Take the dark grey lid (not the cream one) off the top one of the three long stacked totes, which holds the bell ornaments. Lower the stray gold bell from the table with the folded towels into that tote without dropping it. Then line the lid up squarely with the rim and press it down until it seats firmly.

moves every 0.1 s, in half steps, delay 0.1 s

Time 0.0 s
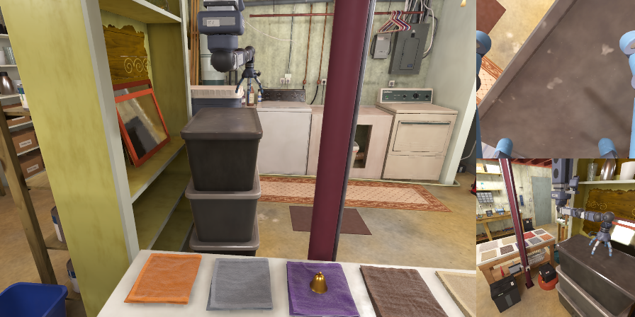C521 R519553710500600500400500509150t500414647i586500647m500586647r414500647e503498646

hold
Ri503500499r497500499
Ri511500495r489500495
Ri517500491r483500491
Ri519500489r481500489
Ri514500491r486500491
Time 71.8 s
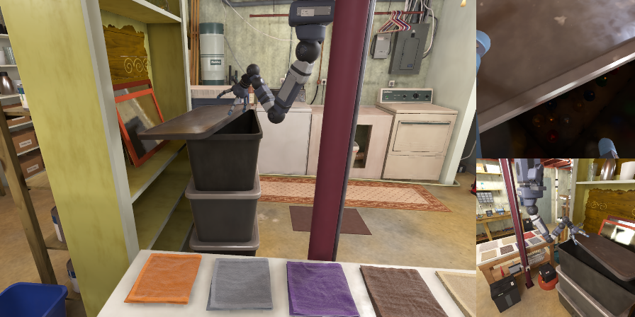C521 R492564644452576543587549511150t500414646i615500629m500586647r386500629e550570591

B503436537
B503434538
B503434539
B503435538
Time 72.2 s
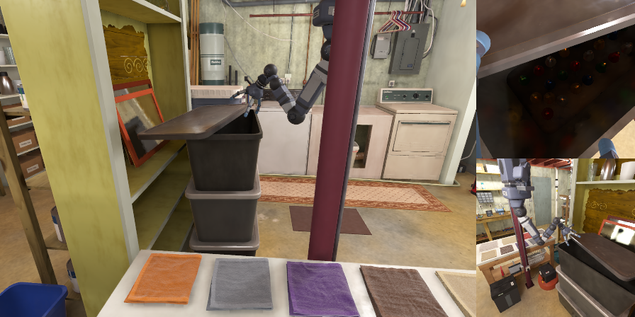C521 R512564632447576537585549521150t500414646i615500629m500586647r386500629e575570586

B504438536
B503443534
B502449531
B502455526
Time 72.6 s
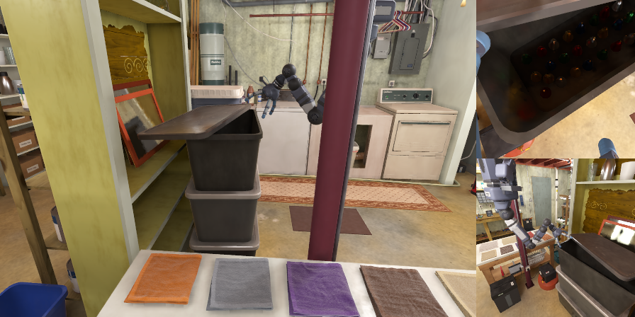C521 R532564623443576531582549530150t500414646i615500629m500586647r386500629e600570584

B502463521
B501473516
B500484510
hold
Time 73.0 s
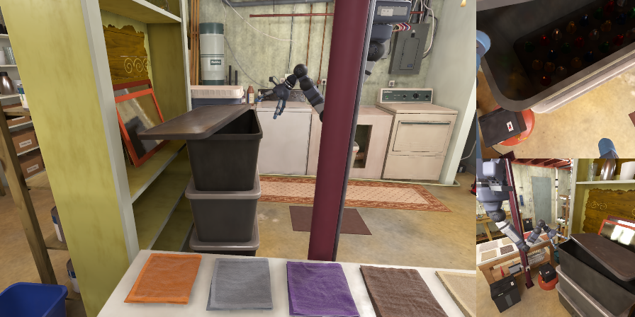C521 R544564619441576528580549535150t500414646i615500629m500586647r386500629e616570584

hold
hold
hold
hold
R490500502508490498500t500503501m500498500
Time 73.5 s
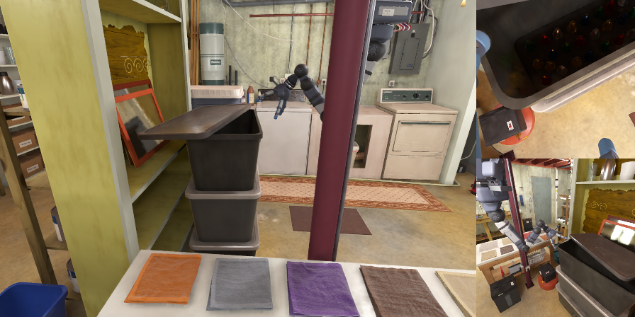C521 R544564618441576528580549535150t500414646i615500629m500586647r386500629e617570584

R480502507516480496500t500507501m500495500
R472504511526470493500t500510500m500492499
R466504511532462491500t500511500m500490500
R462504511534460491500t500509499m500490499
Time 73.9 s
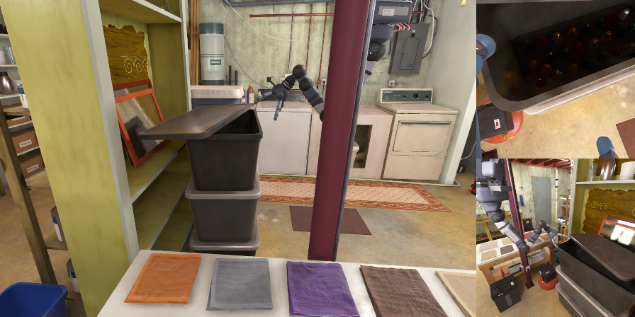C521 R540564620440575528575541551144t500420647i615500629m500580647r386500629e616569585

R462506513536460491500t500507500m500490500
R464508513538460491500t500505500m500489500
R462508513538460491500t500505500m500489500
R462508511538462491500t500506500m500488500
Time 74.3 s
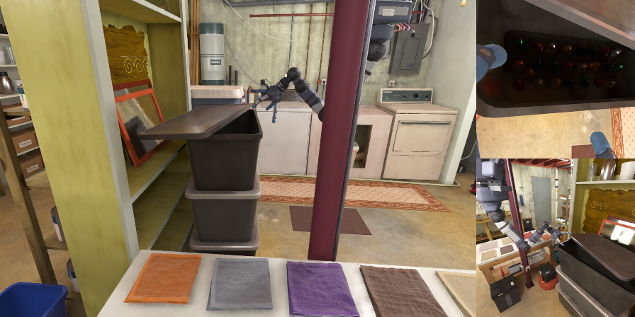C521 R532566623437572529557518580122t500430647i615500629m500568647r386500629e614568585

R464510511538462491500t500507500m500488500
R464512511538462489500t500508500m500488500
R462512511538462489500t500508500m500488500
R462514511540462491500t500508500m500488500
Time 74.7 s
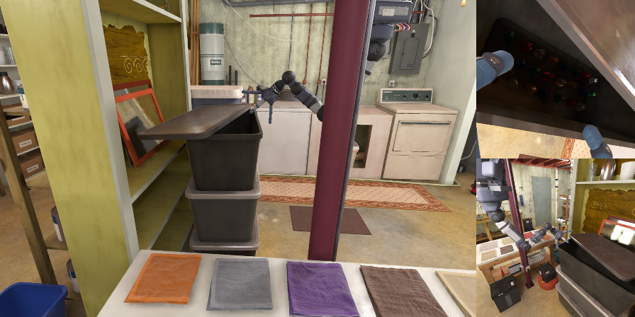C521 R523568625434569530531488594100t500438647i615500629m500554647r386500629e612567586

R462516509540462491500t500508500m500488500
R462516509540464491500t500507500m500490500
R458518509540464491500t500508500m500495500
R458520507542466491500t500509500m500496500
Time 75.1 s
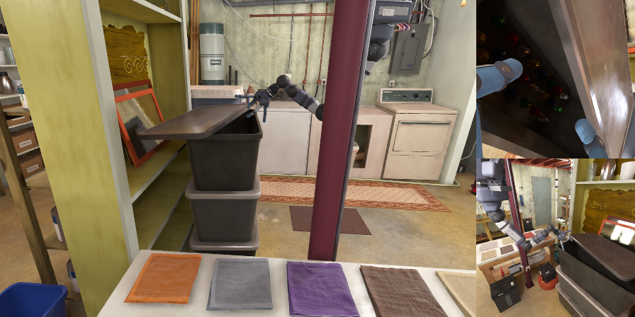C521 R515571628430565530501459591077t500448647i615500629m500541647r386500629e611566587

R458520507542466491500t500511500
R460522507542466491500t500501500
R458524507542466491500t500512497i498500501m500481494r502500502
R456528507544468491500t500502500i500500499m500499500r500500499
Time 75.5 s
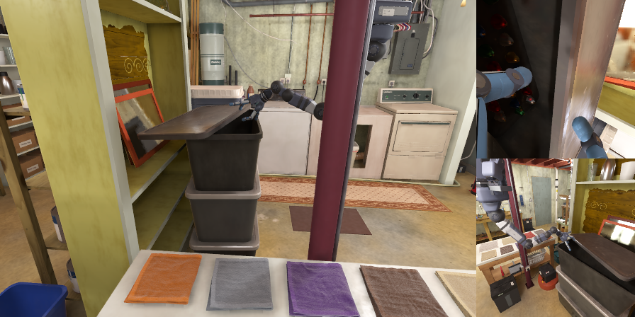C521 R505576630426560531475434571063t500458647i615500629m500537647r386500629e608565586

R456528509546468493500t500503500i501500499m500501500
R458532507546470493500t500500501m500509502
R458532507546470491500m500505501r496500496
R458532505546472491500r496500496
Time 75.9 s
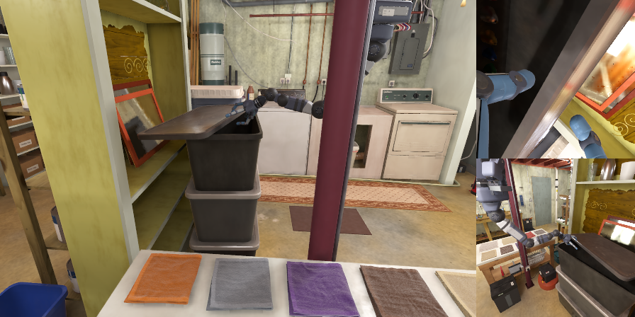C521 R494583632422554532455416532057t500462646i615500628m500535646r389500633e603561587

R462532503544474491500r496500496
R470528501536480493500r496500496
R480520501526486495500r496500496
R492510500514494498500r496500496
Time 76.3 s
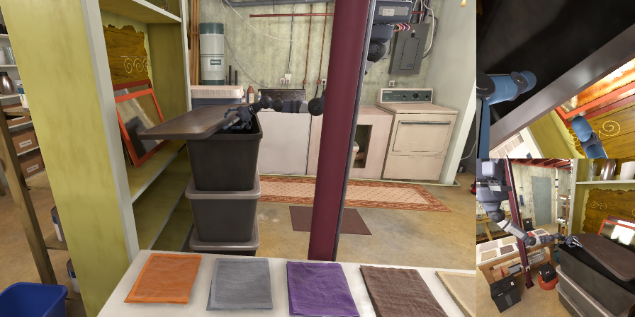C521 R487589632420549534448415500057t500463646i615500629m500536646r389500632e600559587

R498502500
hold
hold
R490502502502500498500r496500496
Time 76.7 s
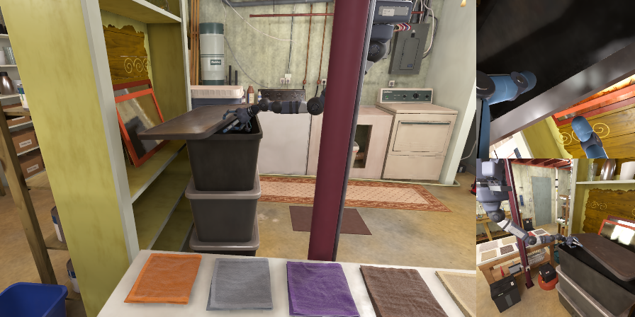C521 R486590632419548535447416493057t500463646i615500629m500536646r389500633e599558587

R482504504504500498500
R478504503504500500500
R480506503504500498500
R478504505506500498500r496500496
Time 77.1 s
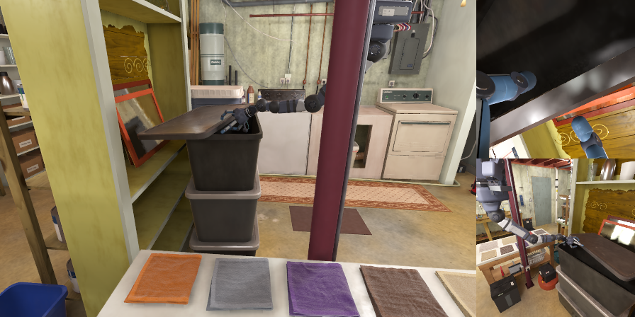C521 R482591633420548536446416491057t500463646i615500629m500536646r390500633e596555587

R482504504506500498500
R490504502
hold
Rr496500496
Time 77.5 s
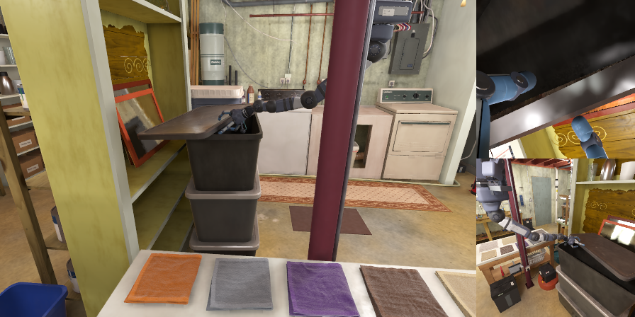C521 R479592634420548537445417488057t500463646i615500629m500536646r390500633e591550588

hold
Rt500501500m500499500
Rt500505500m500495500r495500496
hold
Rt500505500m500495500
Rt500505500m500495500
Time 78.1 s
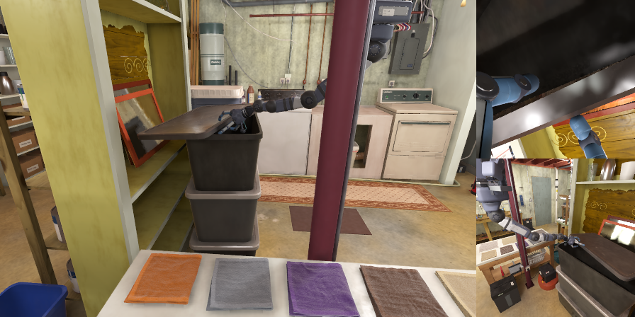C521 R479592634420548537445417488049t500468646i615500629m500533646r388500631e591550588

Rt500504500m500495500
Rt500504500m500495500
Rt500504500m500495500
Rt500504500m500495500
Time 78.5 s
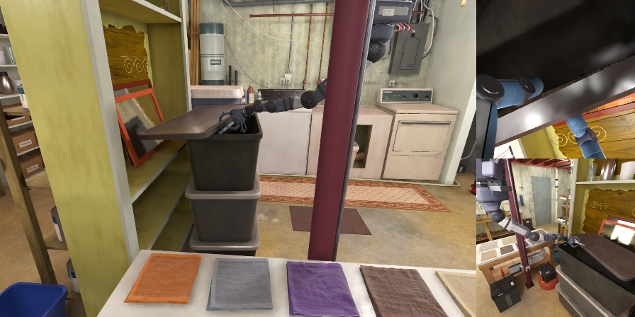C521 R479592634420548537445417489039t500473646i615500629m500527647r386500630e591550588

Rt500504500m500495500
Rt500504500m500495500
Rt500504500m501500500
Rt500504500
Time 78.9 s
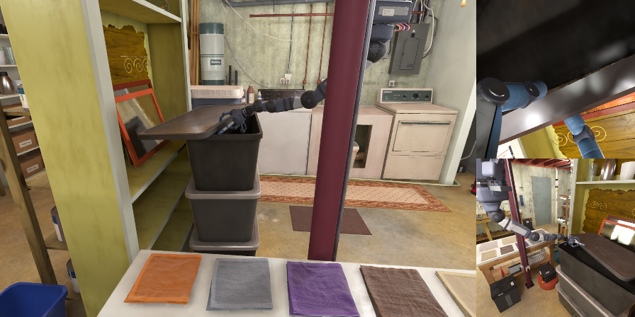C521 R479591634420548537445417488030t500478647i615500629m500524647r386500630e591550588

Rt500508497i499500501m500486494r500500499
Rt500525485i495500504m500460474r502500502
Rt500537469i494500505m500446449r505500504
Rt500541463i494500505m501445441r506500505
Ri494500505r507500505
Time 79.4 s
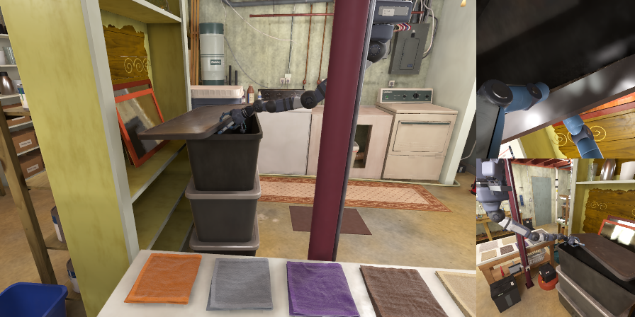C521 R479591634420547537446417488025t500480646i611500632m499522646r389500633e591550588

Rt500540465i494500505m502445441r506500505
Rt500539466i493500505r506500504
Ri493500505r506500504
hold
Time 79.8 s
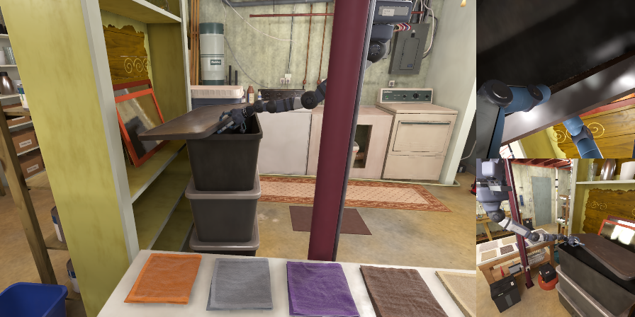C521 R478591634419545537447416488024t500482645i605500637m498522646r397500638e591551588

R504504500i495500503r504500503
R504502500500502492500
R504502502500502490500
R504502502i498500501m503445440r498500499
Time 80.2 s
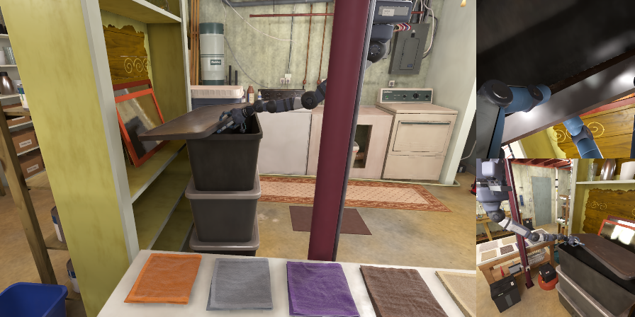C521 R478590634419545537447416488024t500482645i598500642m498522646r401500642e591551588

R504502500500500490500
R504502500i497500501
R504500500
R506502500498502492500i497500501
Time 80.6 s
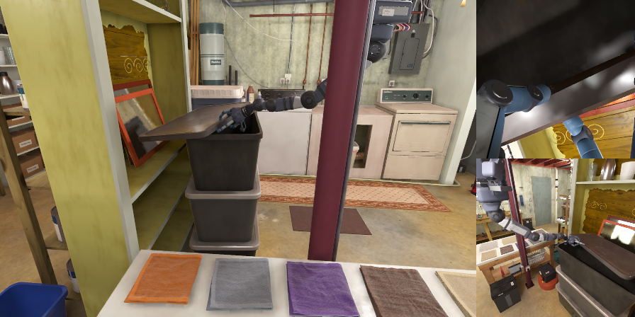C521 R478589634420547537446417488024t500482645i596500643m498522646r401500641e591550588

R508502500i496500502
R508500500498500492500
R510498502496500494500
R514492504492500494500
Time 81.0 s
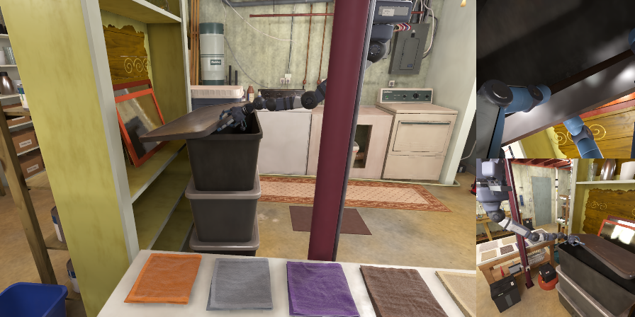C521 R479588634420548536445417489024t500482645i592500644m499522646r401500641e591551588

R520488503490500494500
R520482503488498496500t500537470i498501501m502445444
R518482506486498498500
R516482508486500500500t499538468m500445440
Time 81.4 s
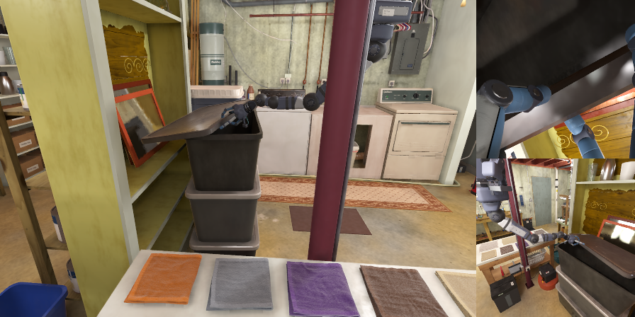C521 R482585635420550532445417493023t500483644i592496644m500522646r400503641e595554590

hold
R502496500i498507501
hold
R500498498492502500500
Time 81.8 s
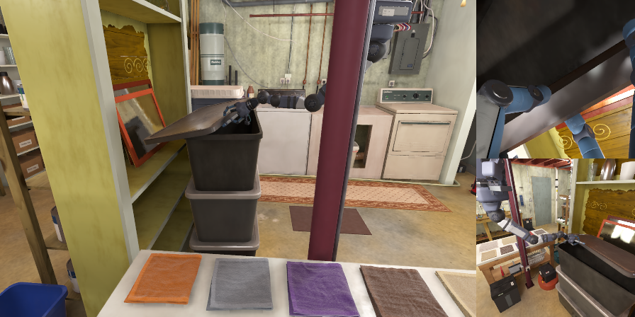C521 R484583636419551530445416496023t500483644i592493644m501521646r400506640e597555591

hold
hold
R510496502486500500500
R522494505482498502500
R532494509482498502500
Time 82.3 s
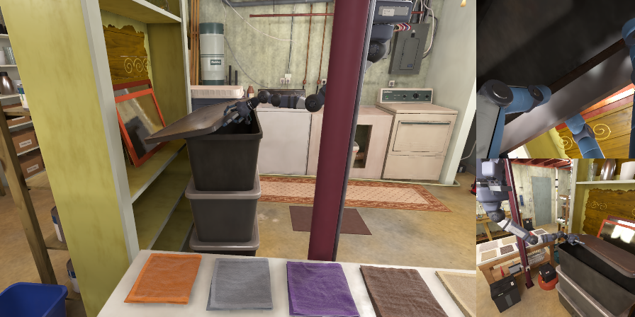C521 R486582636419551528446416497023t500483644i591492644m501521646r400507640e597555592

R536492509482498502500
R540492511480496501500
R544492513482494500500
R546494513484494500500
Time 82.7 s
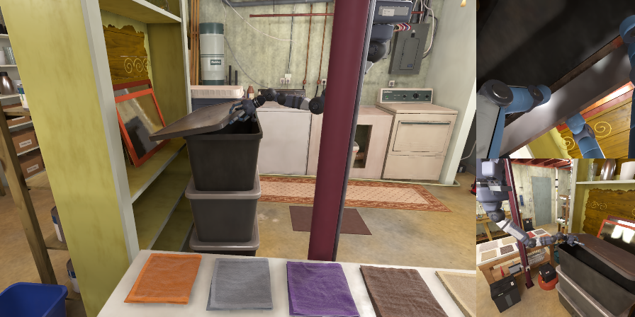C521 R494580639417551522447415500023t500483644i591489644m501521646r399510640e604559596

R544496513486494500500
R536496511486494500500
R526498509
R512498504486500498500
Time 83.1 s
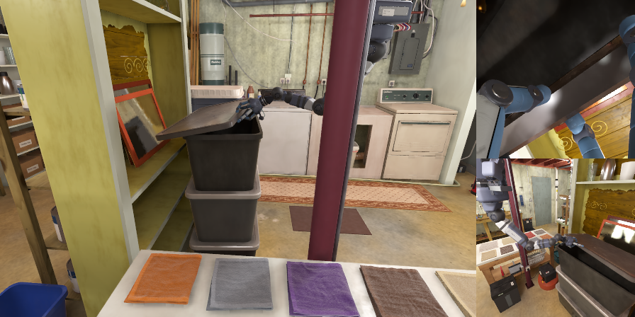C521 R503579642416551517448415497022t500483644i591489644m501521646r399510640e611561600

R504500500486500498500
hold
hold
R508496502486500500500
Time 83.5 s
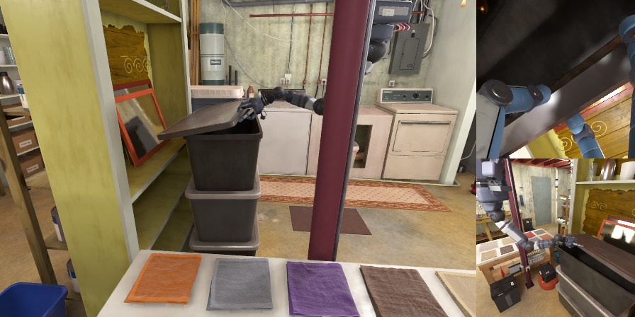C521 R505579642416551516448415497023t500483644i591489644m501521646r399510639e612561601

R518492510484498500500
R524490513482498500500
R524488515482498500500
R526492515484496500500m498446439
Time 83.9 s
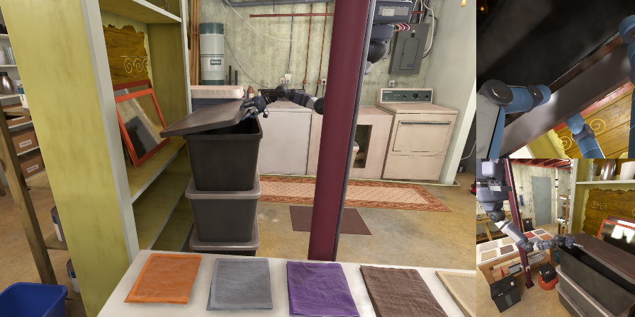C521 R509577644415550513449414498022t500483644i591489644m501521646r399510639e614561604

R526494515484496500500
R528498513482496500500
R528500515480496499500
R528502515480496499500
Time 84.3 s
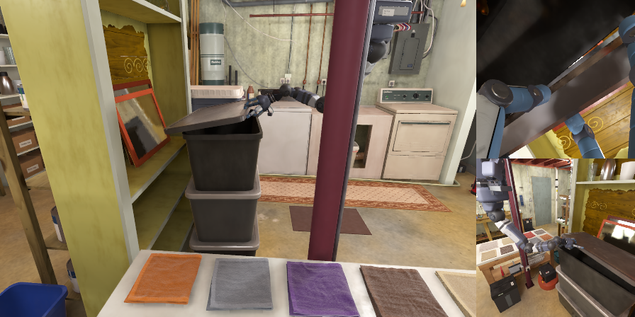C521 R515575648413549508451413499023t500482645i590489644m501521646r398510639e617560609

R528504513482498498500
R528506513484496498500
R528506513484496498500
R528504515484496498500
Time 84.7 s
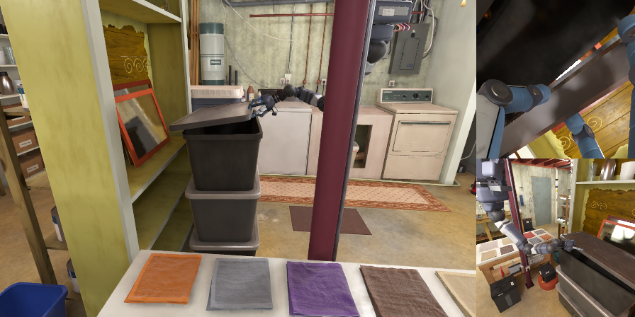C521 R521576651412548503452412499023t500482645i590488644m501521646r398510639e620559613

R528506515484496498500
R528506515484496498500
R528508515484496496500
R526506515486496496500
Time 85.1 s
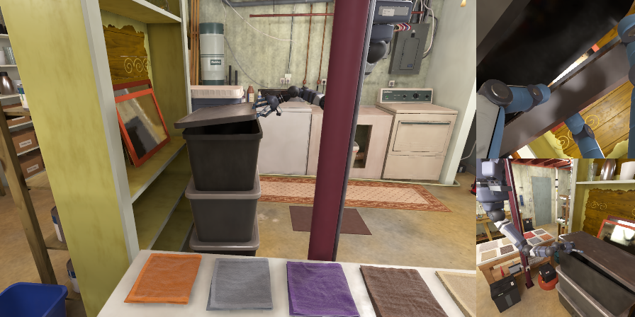C521 R528577654411546499454411499023t500482645i590488644m501521645r398510639e624558616

R522504513486496496500m498446441
R514504508
hold
R500502498
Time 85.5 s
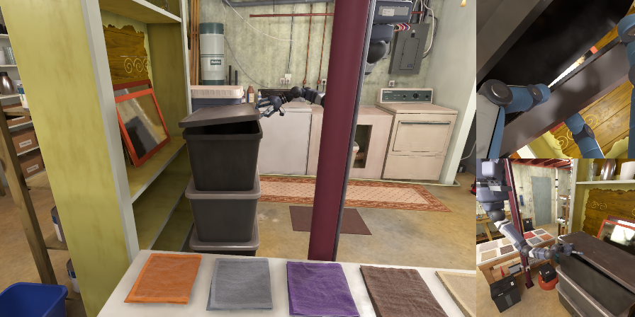C521 R532577657411545497455411498023t500482645i590488644m501521645r398510639e627557619

hold
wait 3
R498504500
R498504500486500492500
hold
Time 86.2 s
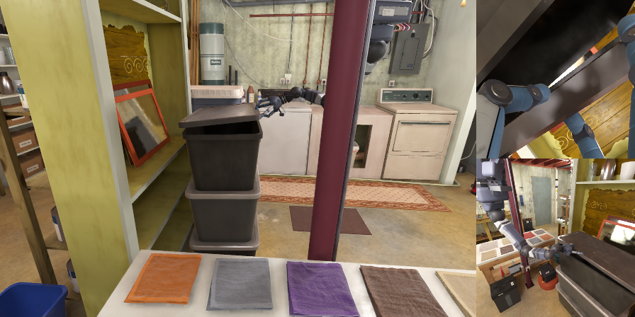C521 R531578656411546496454411498023t500482645i590488644m501521645r398510639e626557619

hold
hold
R502506496488500494500
R506512496
R508516494488500494500
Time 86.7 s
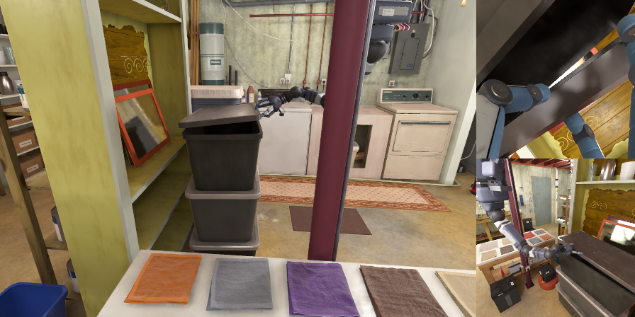C521 R531578656411546496454411498023t500482645i590488644m501521645r398510639e626557619

R508514494490498494500
R506512494
R506512496488500494500
R504510496488500494500
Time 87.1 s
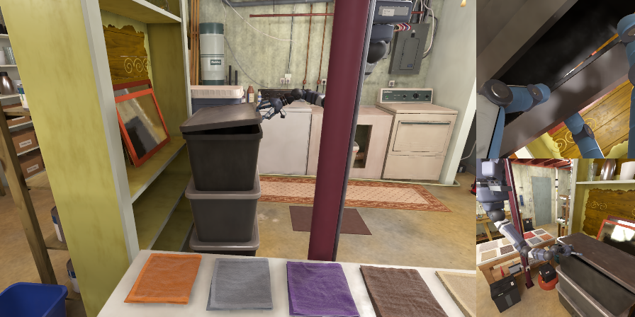C521 R533581655411546497454411495023t500482645i590488644m500521645r398510639e628559618

hold
hold
hold
R502502496
R502502494
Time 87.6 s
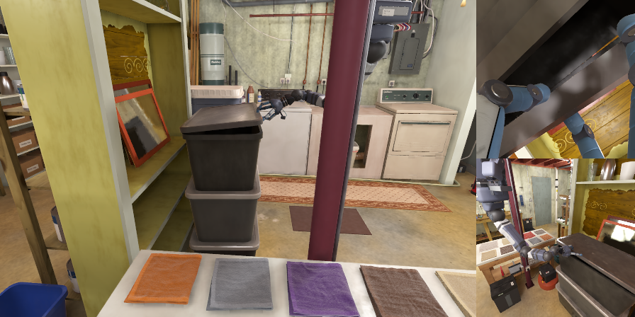C521 R534582655411546497454411495023t500481645i590488644m500521645r398510639e628559617

R504504492
R504504492488498494500
hold
Rt501539466m498446441
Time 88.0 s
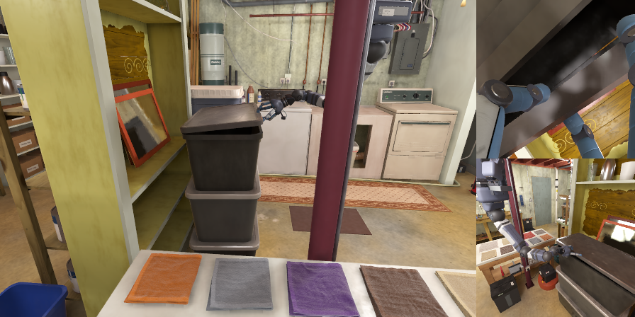C521 R534582655411546496454411494023t500481645i589488645m500521645r397510638e628560617

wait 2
R502508494490500494500
R502514494492500496500
R502518496494500496500
R502516496494500496500
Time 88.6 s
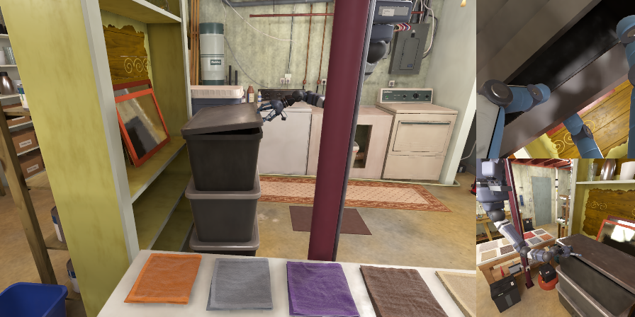C521 R534584654411546497454411492023t500482645i589488645m499521645r397510638e629561616

R504516496496500496500
R504516498498500496500
R506514500500500496500
R506512502502498496500
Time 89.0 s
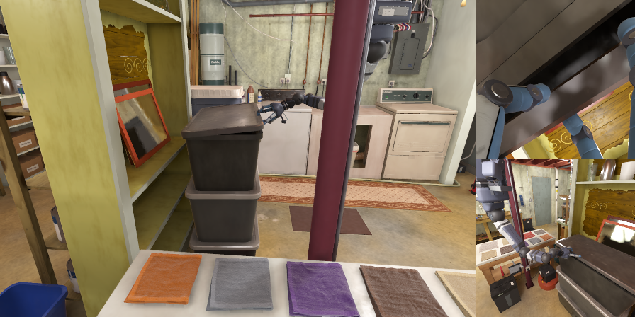C521 R535587654411545498455411488023t500482645i589491645m499521645r397507638e630562614

hold
Rt501539466m501446442
hold
hold
R502510502498502498500
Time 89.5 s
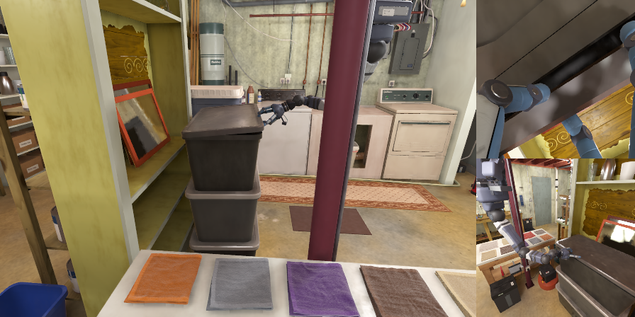C521 R535589654411545498456412485023t500481645i590493645m498521645r397504639e630563613

R502522502500502500500
R502528502500500500500
R500526502502500500500
R498522502502502500500
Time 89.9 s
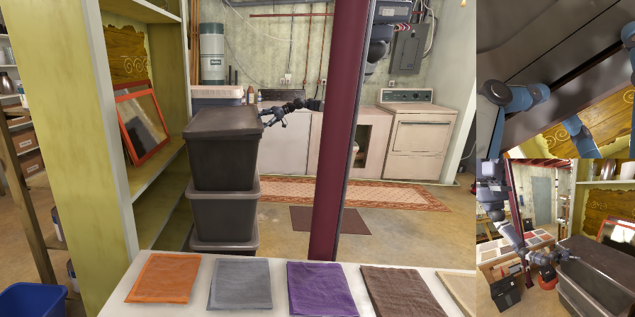C521 R536592654409542499459410483024t500481645i590494645m498521645r397502639e631564612

R498518502506502498500
R498516502508502498500
R496514502508502498500
Rm503446443
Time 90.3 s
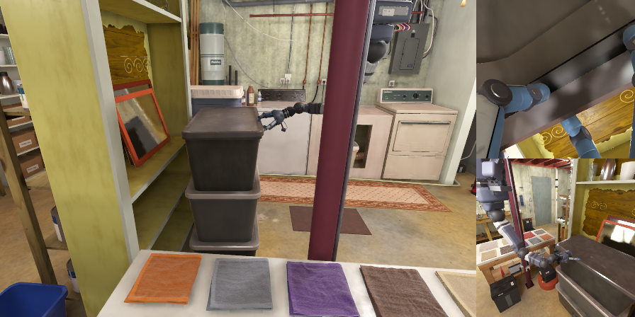C521 R535596654408538500463410479024t500481645i590497645m496521645r400500641e632565610

R498502504
hold
hold
R496500504t500540465m505446443
R492500502
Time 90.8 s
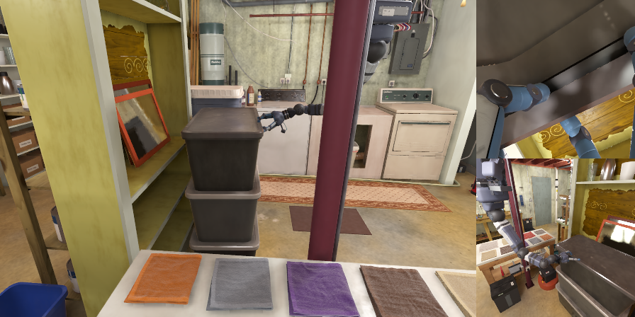C521 R535597654407537501463410477024t500481645i590498645m496521645r400500641e632565610

hold
hold
hold
R498500502506498500500t500524485i500501500m503465477
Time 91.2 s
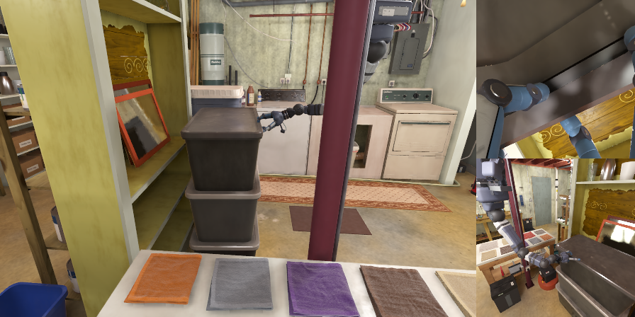C521 R534598654407537501463410478024t500480645i590498645m496520645r400500641e631565610

Rt500501500i500501500m500499500r499500500
R498500502504500496500t500499500i500499500m500501500
Ri500499500
Rt500500499m500501500
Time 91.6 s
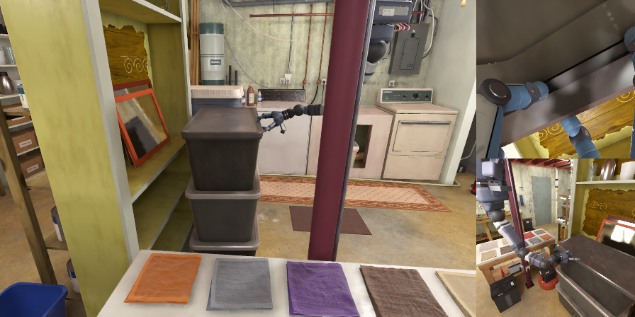C521 R534598655407537501464410475027t500478646i590498645m496521645r400500641e632565610

Rt500499500m500501500
Rt500495500i502500499m500505500r499500500
Rt500489501i513501493m502511501r493500495
Rt500483501i516502491m503514501r490500492
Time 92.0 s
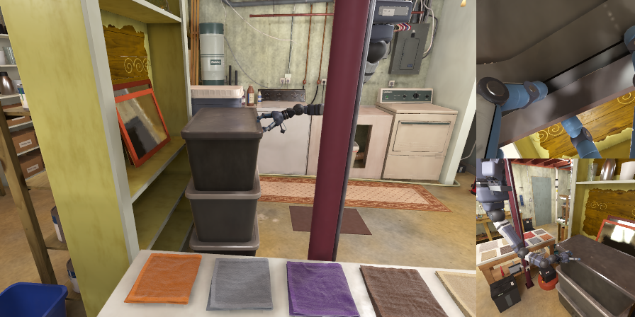C521 R534598655407537501464410475031t500477645i591498645m496524645r399500640e631565610

Rt500480501i518502488r491500493
Rt500479502i513501491r491500493
Rt500493501i509500493m501503500r494500495
Rt500503500i505500496
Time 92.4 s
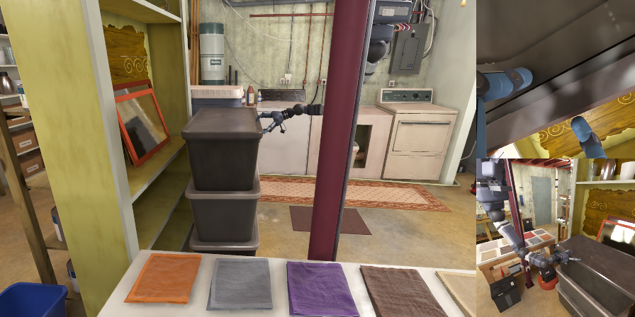C521 R534598655407537502463410475063t500457646i611500632m499536646r388500631e631565610

Rt500507500i502500498r499500499
R508500500t500505500i503500498r497500497
R526500499
R538500499i502500498
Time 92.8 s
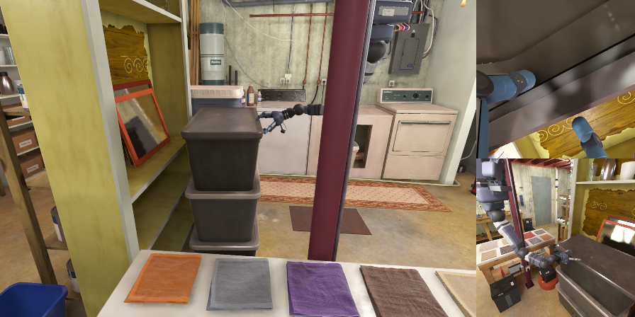C521 R535598655407537501463410475058t500463646i613500631m500537646r388500631e632565610

R540500501
R530500501
R514500500
hold
